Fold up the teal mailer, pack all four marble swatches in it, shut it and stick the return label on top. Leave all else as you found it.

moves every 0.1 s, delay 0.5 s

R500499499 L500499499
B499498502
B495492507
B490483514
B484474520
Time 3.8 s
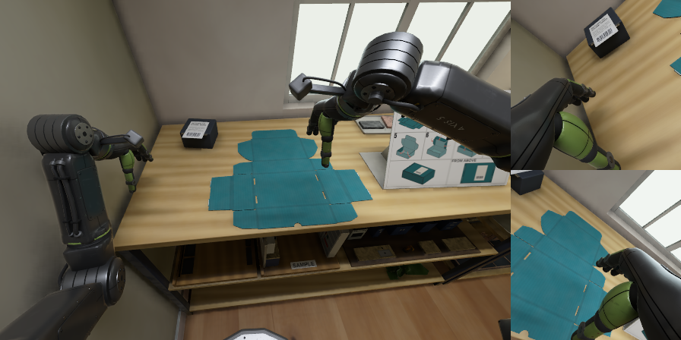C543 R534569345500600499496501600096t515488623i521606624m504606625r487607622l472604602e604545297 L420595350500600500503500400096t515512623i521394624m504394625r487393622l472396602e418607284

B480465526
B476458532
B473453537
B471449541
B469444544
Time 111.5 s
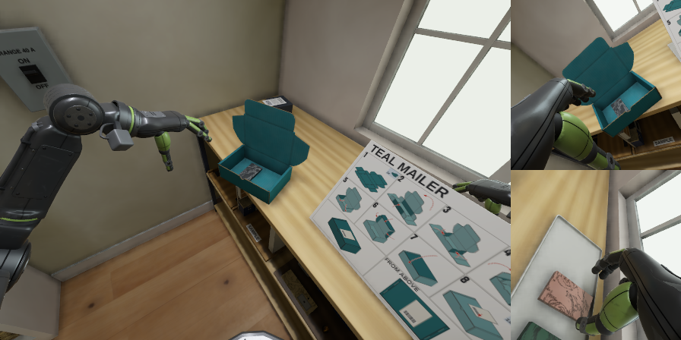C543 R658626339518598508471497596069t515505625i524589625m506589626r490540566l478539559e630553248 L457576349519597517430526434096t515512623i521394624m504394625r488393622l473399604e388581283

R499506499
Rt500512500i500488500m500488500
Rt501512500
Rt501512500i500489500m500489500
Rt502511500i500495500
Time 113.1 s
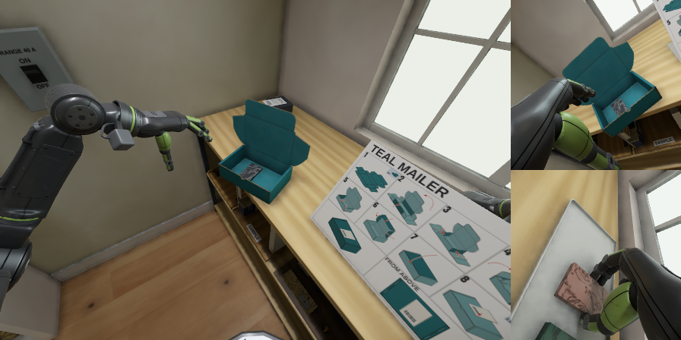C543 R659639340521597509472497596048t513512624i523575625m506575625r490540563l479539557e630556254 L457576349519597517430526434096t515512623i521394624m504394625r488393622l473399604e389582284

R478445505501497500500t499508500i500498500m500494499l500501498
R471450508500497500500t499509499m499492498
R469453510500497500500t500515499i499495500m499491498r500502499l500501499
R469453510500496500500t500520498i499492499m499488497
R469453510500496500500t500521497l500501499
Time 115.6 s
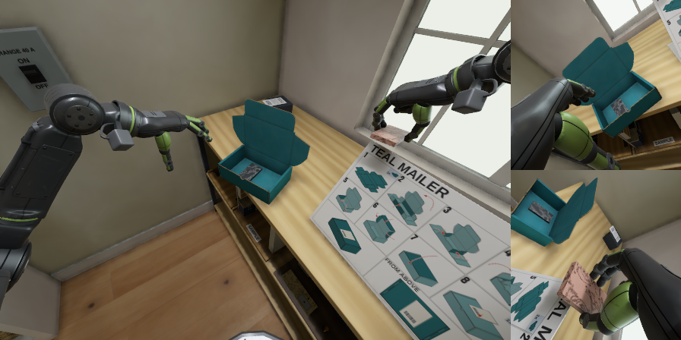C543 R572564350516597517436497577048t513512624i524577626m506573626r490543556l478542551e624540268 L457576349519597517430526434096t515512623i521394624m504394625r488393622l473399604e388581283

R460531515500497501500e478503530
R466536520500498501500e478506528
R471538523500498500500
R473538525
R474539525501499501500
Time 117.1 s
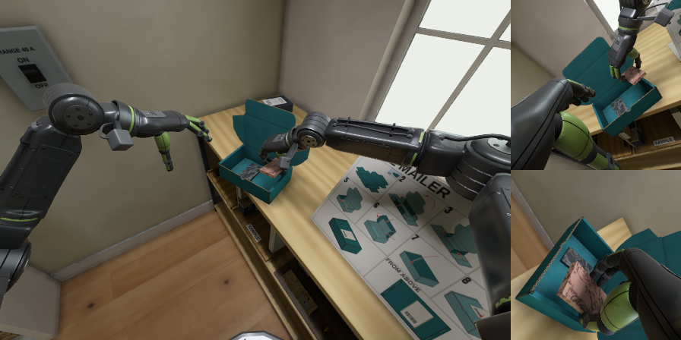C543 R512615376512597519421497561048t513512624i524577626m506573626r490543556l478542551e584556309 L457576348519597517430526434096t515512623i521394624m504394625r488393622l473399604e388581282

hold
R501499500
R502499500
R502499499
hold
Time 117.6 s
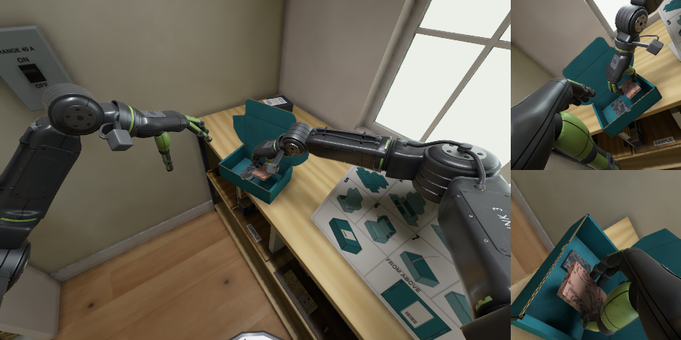C543 R508621379512597520420497560048t513512624i524577626m506573626r490543556l478542551e581558310 L458576348519597517430526434096t515512623i521394624m504394625r488393622l473399604e388581282

hold
hold
R501513498
R502528498
R503536497
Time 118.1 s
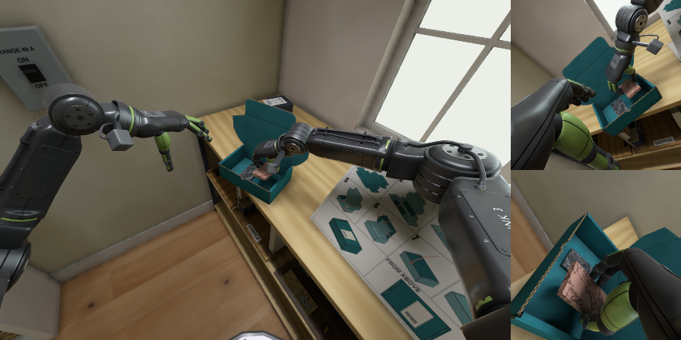C543 R509621380512597520420497560048t513512624i524577626m506573626r490543556l478542551e581558310 L458576348519597517430526434096t515512623i521394624m504394625r488393622l473399604e388581282

R502533497
R502526498
R501517498t501509499i499496499m500496499
R501508498t500503500i500499500m500499500
Rt500499500i500503501m500502501
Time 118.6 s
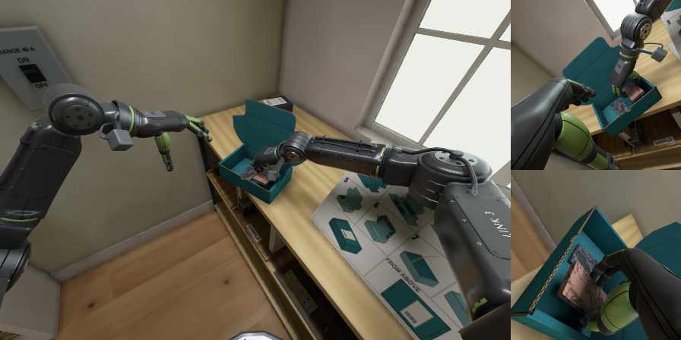C543 R509629380512597520420497560048t513512624i524577626m506573626r490543556l478542551e581561310 L457576348519597517430526434096t515512623i521394624m504394625r488393622l473399604e388581282

Rt500497500i501505501m500504501
Rt500496500i500506500m500507501
Rt501496500i500506499m501515501r500498504l500499504
Rt503497500m501514501r500499504l500499503
Rt504498500i500502500m500506500r500498507l501498506
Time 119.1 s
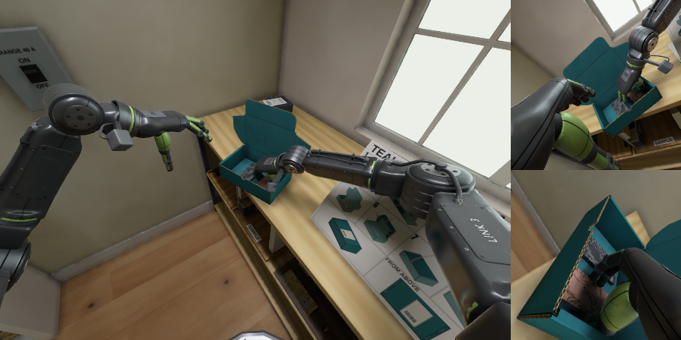C543 R509638380511597521420496560048t512511624i523576625m506572625r490543556l478542551e579568310 L457576349519597517430526434096t515512623i521394624m504394625r488393622l473399604e388581283

R503500498t505498500m500499500l501499503
R502488498t505498500r500500504l500500503e502491501
R502473498t505493500i500505500m500503500r500500502l500500502e506483501
R502456497500500501500t501494500r500500502e510477500
R505448493t499499500r500500502e514473498
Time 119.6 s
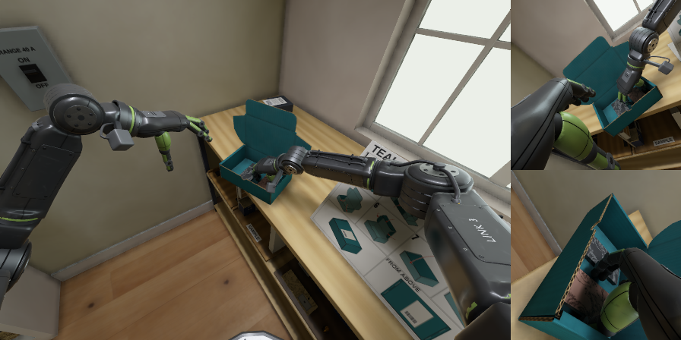C543 R509639380512597520420497560063t512508624i524584625m506587626r490541560l478540555e579568310 L458576349519597517430526434096t515512623i521394624m504394625r488393622l473399604e389581283

R511447487499500501500t498502500i500501500l501500501
R518452481498501501500r500500501
R522454477497502502500
R523455476497502502500
R522455476497501502500
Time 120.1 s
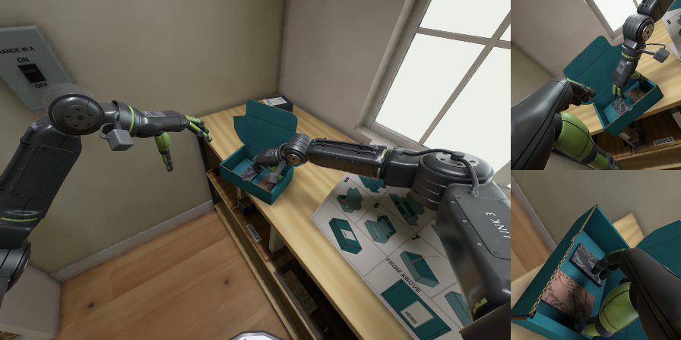C543 R510623378511597520420497560072t517502624i524589625m506589626r490540565l478539558e583558309 L457576348519597517430526434096t515512623i521394624m504394625r488393622l473399604e388581282

R522455476497501502500e523478482
R522454476497502502500
R523455476497502502500
R526457477497502501500
R531460479497502501500
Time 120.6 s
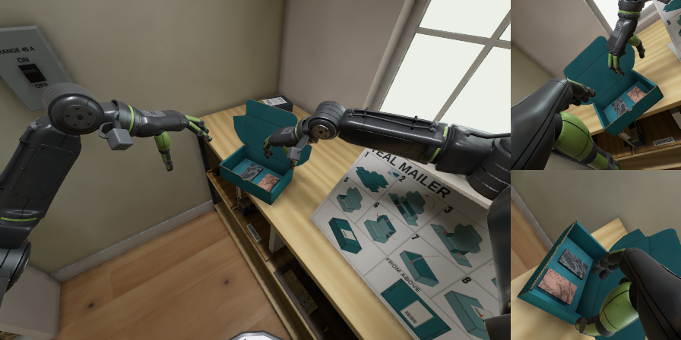C543 R521598367508598516422496563069t516505624i524589625m506589626r490540566l479539559e598547301 L457576348519597517430526434096t515512623i521394624m504394625r488393622l473399604e388581283

R538465482498504501500
R544471485499507501500
R549480490499509501500e521498471
R551486494499509500500
R553490496499509500500
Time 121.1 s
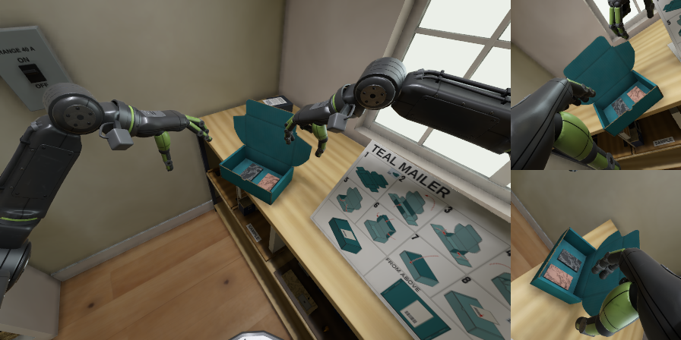C543 R532577356506599512424497565069t516505624i524589625m506589626r490540566l479539559e608539292 L457576348519597517430526434096t515512623i521394624m504394625r488393622l473399604e388581283

R553493497500510500500
R554493497500510499500
R553492497500510499500
R553493496500510500500
R553495496500510500500
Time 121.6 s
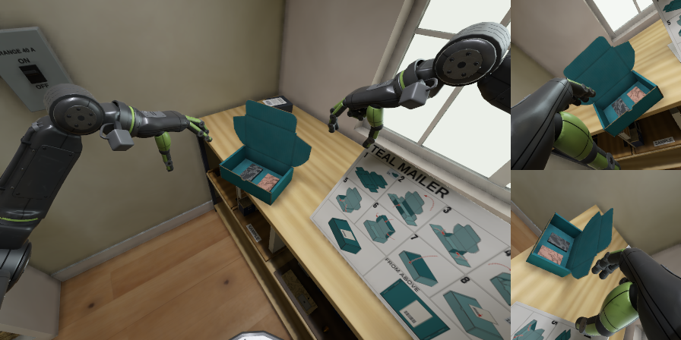C543 R557566351505599509434497575069t516505624i524589625m506589626r490540566l479539559e619538276 L457576349519597517430526434096t515512623i521394624m504394625r488393622l473399604e388581283

R552500494500509499500
R551507492500509499500
R549515489500508500500
R545522487500505500500
R540529484500504499500
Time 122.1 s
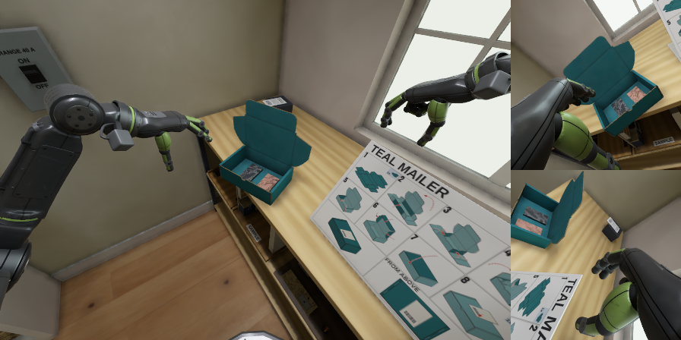C543 R587562349507599508449496586069t516505624i524589625m506589626r490540566l479539559e626543263 L457576349519597517430526434096t515512623i521394624m504394625r488393622l473399604e388581283

R537533483500504499500
R535535483500503499500
R534535483500503500500
R534535483500503500500e501508479 Le500500500
R535535483500504500500
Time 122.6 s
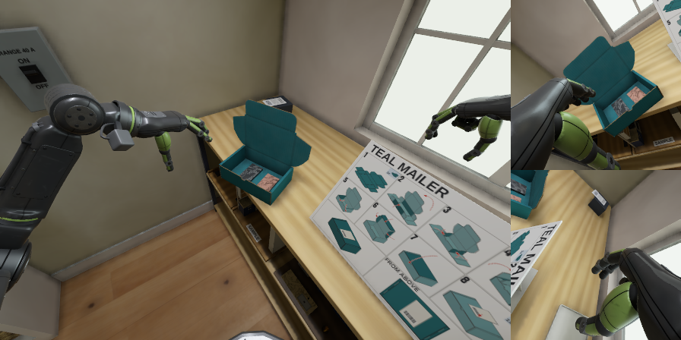C543 R613571344508599507461497592069t516505624i524589625m506589626r490540566l479539559e630548250 L457576349519597517430526434096t515512623i521394624m504394625r488393622l473399604e388581283

R535535483501504500500
R535536482500504499500
R535535482500503499500
R535535483500503500500
R535535483500504500500
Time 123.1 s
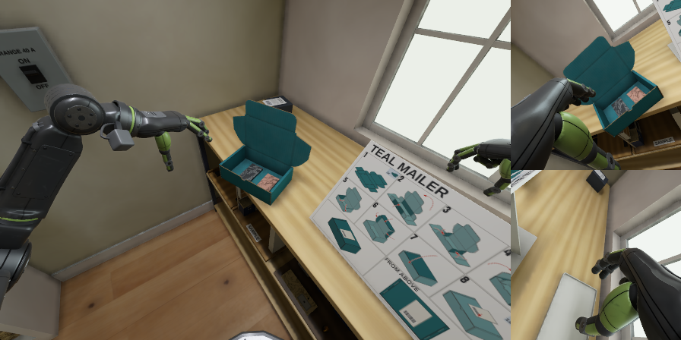C543 R634592334508599506468497595069t516505624i524589625m506589626r490540566l479539559e631553235 L457576349519597517430526434096t515512623i521394624m504394625r488393622l473399604e388581283

R535535483500504499500
R534536483500503499500
R532533484500503500500
R520519489
R506505496
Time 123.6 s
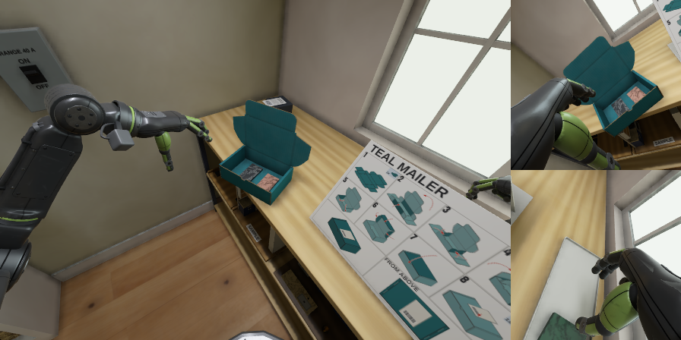C543 R652611325508599506473497596069t516505624i524589625m506589626r490540566l479539559e630553231 L457576349519597517430526434096t515512623i521394624m504394625r488393622l473399604e388581283

hold
hold
hold
hold
R498498499
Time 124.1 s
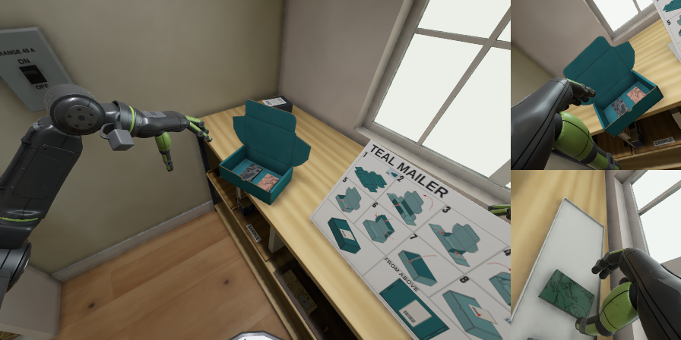C543 R667626318509599505478497598069t516505624i524589625m506589626r490540566l479539559e630554234 L457576349519597517430526434096t515512623i521394624m504394625r488393622l473399604e387581283

hold
R498498498
hold
hold
hold
R496516500t499499500i500501500m500501500
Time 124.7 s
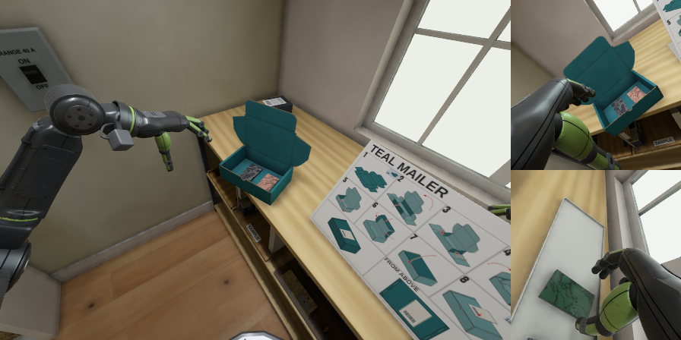C543 R667626318509599505478497598069t516505624i524589625m506589626r490540566l479539559e631554234 L457576349519597517430526434096t515512623i521394624m504394625r488393622l473399604e388581283

R494532501
R496531501
R498521500
R499512498
R499506498500501500500
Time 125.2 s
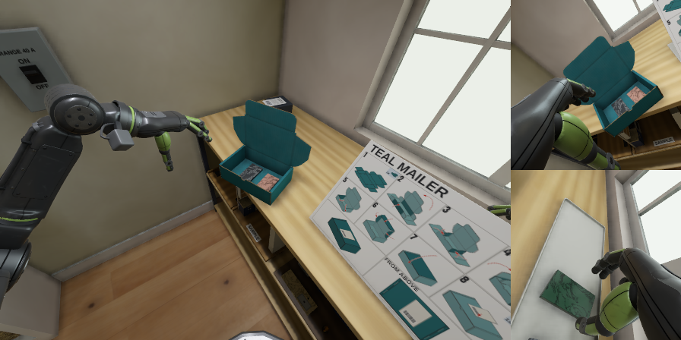C543 R667626318509599505478497598069t515505624i524589625m506589626r490540566l479539559e631554234 L457576349519597517430526434096t515512623i521394624m504394625r488393622l473399604e388581283

Rt501513500i500489500m500488500
hold
Rt502514501i500489500m500489500
hold
Rt501508501i500498500m500497499
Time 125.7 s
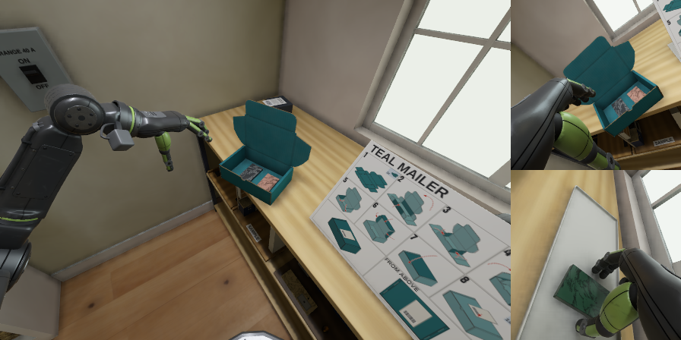C543 R666639319509599505479497598072t514503624i524590625m506590626r490540566l479539559e631554242 L457576349519597517430526434096t515512623i521394624m504394625r488393622l473399604e388581283

Rt502523498i499492499m500491497r500500498l500500498
Rt503537493i498485497m500485495r500500497
Rt503541491i498484496m500485495r500500497l501500497
Rt504540490i499484496m499484495r500500497
Rt503535493i499486497m499485496r500500497l501501498
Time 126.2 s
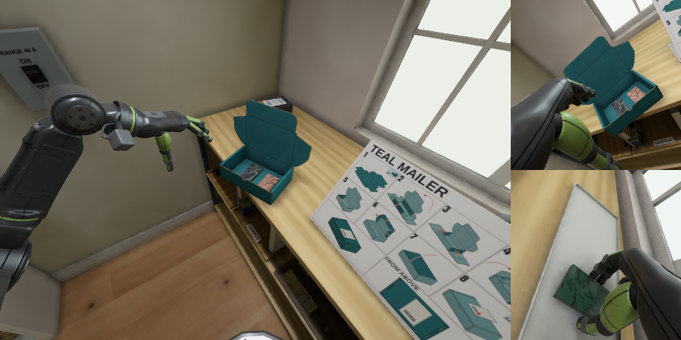C543 R666639319510599503479499598056t514506625i524578626m506577626r490540566l479539559e632554243 L458576349519597517430526434096t515512623i521394624m504394625r488393622l473399604e389582284

R498501499t503527496i499490498m499488497r500500497l500500498
R498493498t502518498i500494499m500492498r500500497l500500498
R496478499t502513499i500496500m500495499l500500498
R493458501502499500500t500506500i500499500m500498500r500501497l500501498
R485447504t500509500i500497500m500496500r500501498
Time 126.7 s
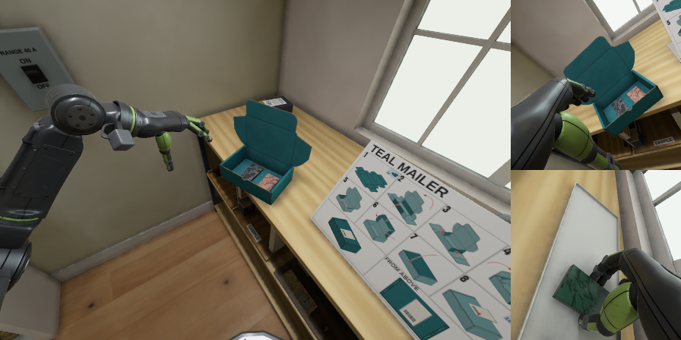C543 R667639319510599503479499598048t514511624i523574625m506573624r490540562l479540556e631554243 L458576349519597517430526434096t515512623i521394624m504394625r488393622l473399604e389582284

R475450509501498500500t500514499i500494499m500493498r500501499l500501499
R467457514501497500500t501520498i499491499m500490498r500501499
R464461516500496500500t501521497i499491498m499490497l500501499
R463461516500496500500r500501499
R463461516500496500500t501519497
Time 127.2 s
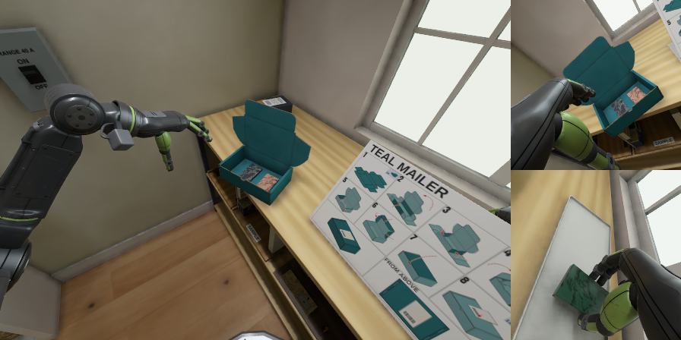C543 R662625320509599505478497598050t515510624i524575625m506575626r490541558l478541552e630554232 L457576349519597517430526434096t515512623i521394624m504394625r488393622l473399604e387581283

R463461515500497500500t500518498m500491497r499501499
R463461515500497501500
R463461515500496501500
R462461515500496500500
R463462515500497500500
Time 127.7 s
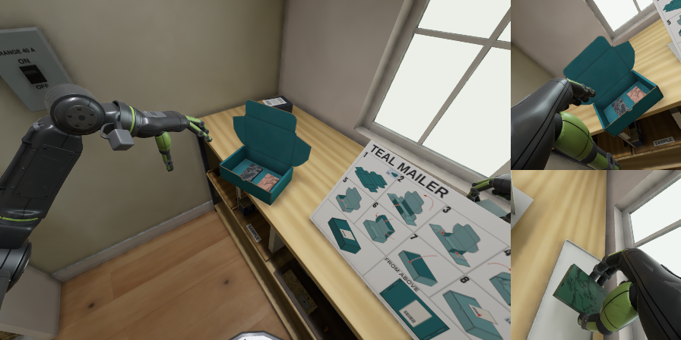C543 R646606328509599506472497596049t515511624i524575625m506574625r490542557l478542551e630552230 L457576349519597517430526434096t515512623i521394624m504394625r488393622l473399604e388581283

R463462515500497500500
R462462515500496500500t501520498
R462462515500496500500
R460465514501496500500
R456470513501496500500
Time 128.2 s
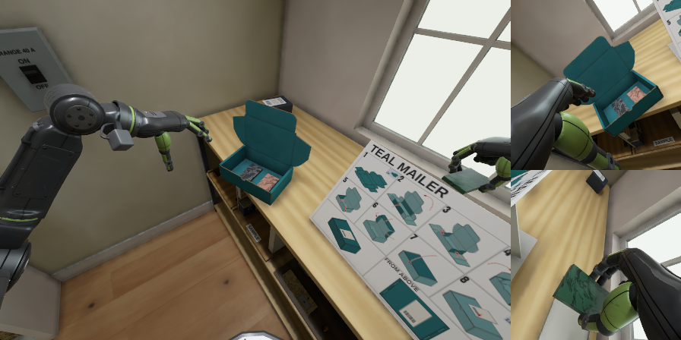C543 R625584338509599506466497594049t514510624i524574625m506574625r489543556l478542551e631551239 L457576349519597517430526434096t515512623i521394624m504394625r488393622l473399604e388581283

R452477510500494500500e492489529
R448485507500492501500e492489526
R446493504500490501500e492491523
R445501502500490500500
R445504501500490500500
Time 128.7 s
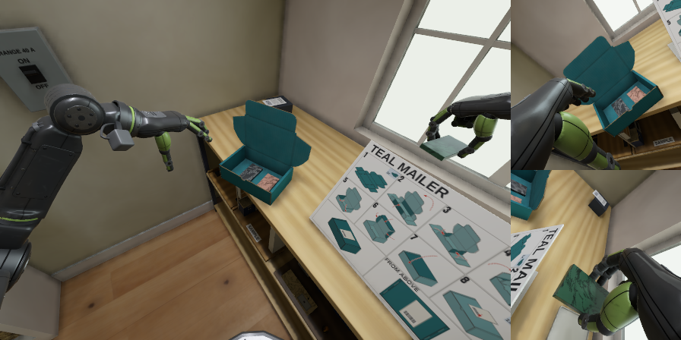C543 R606567346509599507460497592049t514511624i524574625m506574625r489543556l478542551e629548251 L457576349519597517430526434096t515512623i521394624m504394625r488393622l473399604e388581283

R446505501500490500500t501519498i499492499
R446505501500490500500
R445505501501490501500e485493526
R445506501500490501500
R447508502500490500500
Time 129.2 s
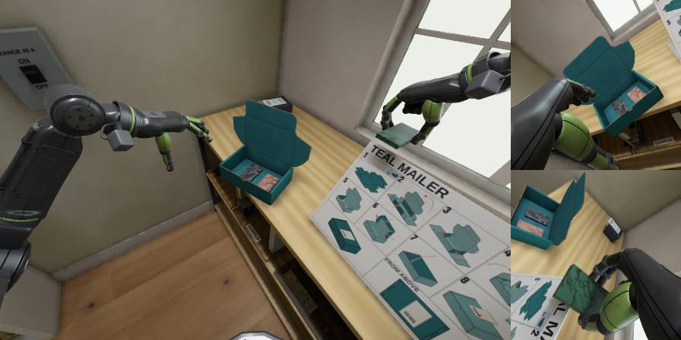C543 R578563349507599508446497584049t514511624i524574625m506574625r489543556l478542551e626543265 L457577349519597517430526434096t515512623i521394624m504394625r488393622l473399604e388581283

R449513507500491500500
R452518512500493500500t500518498i500493499
R457524517500495501500
R463529521501497501500
R467533524501498500500e472510526
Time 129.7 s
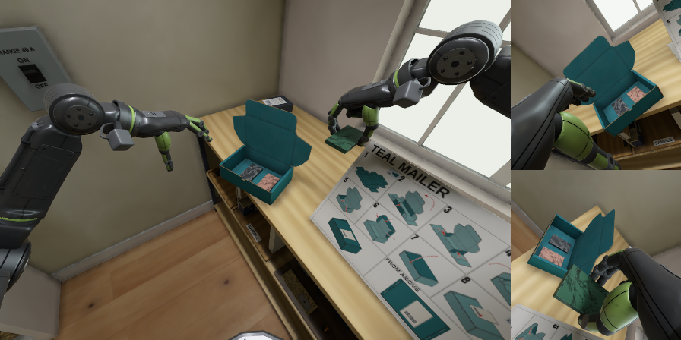C543 R546567351505599509430497571049t514511624i523575625m506574625r489543556l478542551e616540282 L457576349519597517430526434096t515512623i521394624m504394625r488393622l473399604e388581283

R470534525t501517498e473511523
R472534526501499501500e471513522
R472535526500499501500
R472536527500499500500
R472535527501499500500
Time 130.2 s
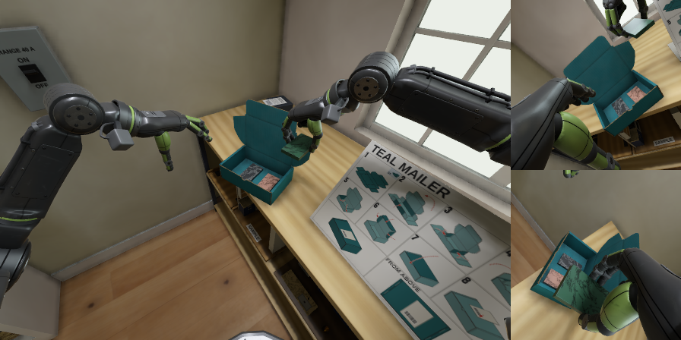C543 R524582362505599509424497564049t514511624i524575625m506574625r489543556l478542551e602544298 L457576348519597517430526434096t515512623i521394624m504394625r488393622l473399604e388581282

R473536527501499500500
R473535527501499500500
R473535527501499500500
R473535527501499500500
R479527520501499500500
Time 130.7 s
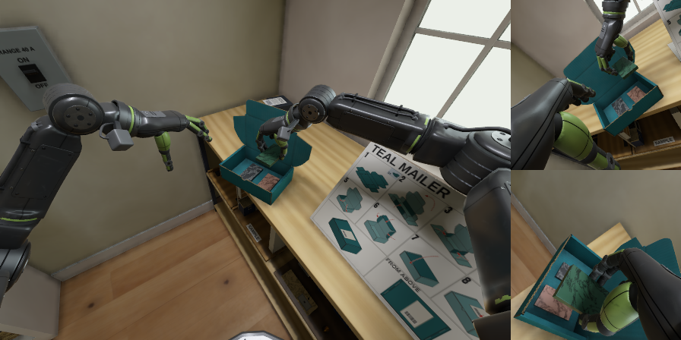C543 R510600375504600509422498563049t514511624i524575625m506574625r489543556l478542551e588550307 L457576348519597517430526434096t515512623i521394624m504394625r488393622l473399604e388581282

R491512509
R501501502
hold
hold
hold
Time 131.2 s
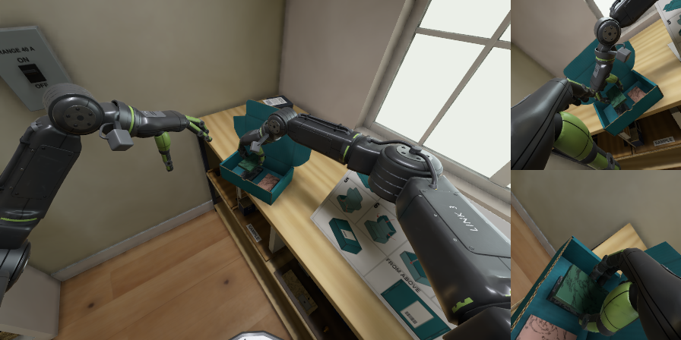C544 R493621390504599509420498560049t514511624i524575625m506574625r489543556l478542551e560564314 L458576348519597517430526434096t515512623i521394624m504394625r488393622l473399604e389581282

hold
R502498498
hold
hold
hold
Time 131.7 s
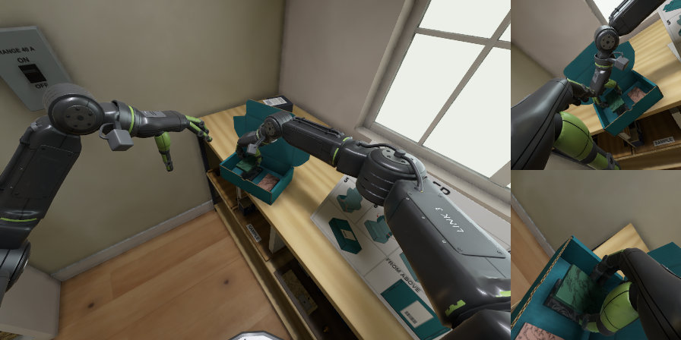C543 R493621391504599510420497560049t514511624i524575625m506574625r489543556l478542551e559564315 L458576348519597517430526434096t515512623i521394624m504394625r488393622l473399604e388581282

hold
R502511501
R502523502
R502529502
R503526503
R502521501500499500500
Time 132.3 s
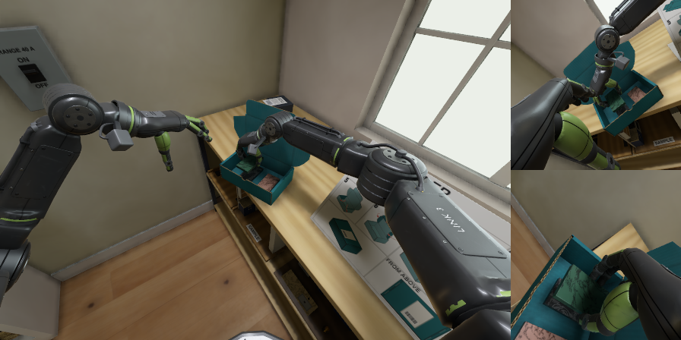C543 R494621391504599510420497560049t514511624i524575625m506574625r489543556l478542551e560564314 L458576348519597517430526434096t515512623i521394624m504394625r488393622l473399604e388581282

R502515499t502513499i499494499m500493498
R501507498t501504500i500498500m500498500
Rt500499500i500501500m500501500
Rt500497500i500503500m500503500
Rt500495500i500505500m500505500
